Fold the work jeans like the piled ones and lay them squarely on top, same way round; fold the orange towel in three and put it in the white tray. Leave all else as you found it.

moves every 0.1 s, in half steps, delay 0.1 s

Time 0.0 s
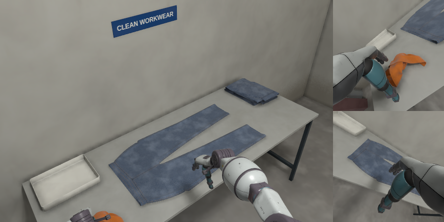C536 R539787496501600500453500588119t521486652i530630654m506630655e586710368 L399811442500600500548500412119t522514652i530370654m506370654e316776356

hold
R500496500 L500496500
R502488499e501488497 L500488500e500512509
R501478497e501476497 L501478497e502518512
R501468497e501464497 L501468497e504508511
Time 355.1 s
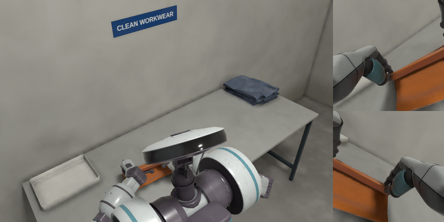C536 R482830570477592531456462581000t521541654i529561654m506561653e611797487 L431831542477592532547539421000t522455653i531436655m506437655e399798403

R514528479505500504500 L512528480505500504500
R509524484504500503500 L508526482504500503500
R508522486504500503500 L506522485504500503500
R508518489 L505518488
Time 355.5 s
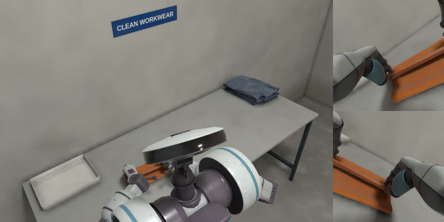C536 R484836565475590535457457580000t521541654i529561654m506561653e615800479 L434836538475590535546543422000t521455653i531436655m506437655e401802397

R507516492 L504516491501500502500
R504510495503500501500 L500508496
R503508496 L501508497
hold
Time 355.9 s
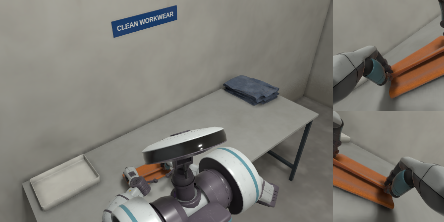C536 R485838564474590536457456579000t521541654i529561654m506561653e616801476 L434838536474590535546544422000t522455653i531436655m506437655e402803396

L499502498
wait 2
Ri499480491 Lt503470488i498522490
R502498499497500499500t503521493i500491496m500501499 L501498497t502481493i498511495m500501497
R503498496496500497500t501501498i500512500m500516501 L503496496497500499500t501503499i500490501m500485500e495492503
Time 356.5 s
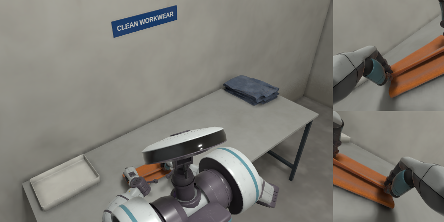C536 R485838564474590535457457579001t522541654i531562655m506562653e616801476 L434838536474590535546544422000t521455653i529435655m506436655e402803396

R503496496496500497500t500486500i499524501m500521501 L502496495496500497500t501518500i501476499m500475501
R503494496496500497500t500482500i500527500m500525501 L502496495495500496500t501522501i500476500m500480500
R503496494495498496500t499484501i500521500 L503500494495500496500i500481499m500486500
Rt500494500i500508499m500508500 L504494498496500497500t500507500i500493499
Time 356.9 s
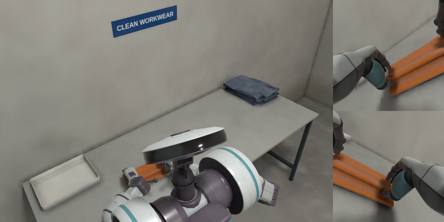C536 R486838563476591533456460580043t521526653i530590655m506589654e617799478 L435838535476591533547540421042t522474653i530410655m506412654e401802396

R501496497 L504494498t500501500i500499499m500497500
R501500497497500499500i500499500 L504496498497500499500
R503498496496500497500 L503498496497500499500
R503494494495500496500 L502496495496500497500
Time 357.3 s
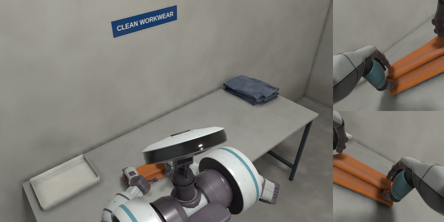C536 R486837562477592531455461581046t522525653i530591654m506591654e617799478 L435837534477592531547539421045t522475653i530409654m506409655e401802396

R506494490494500494500 L504494491494500497500
R507492487493500495500 L507490487492500493500
R508490486490500494500 L508488486489502492500
R507486487488500491500 L507488487489502492500
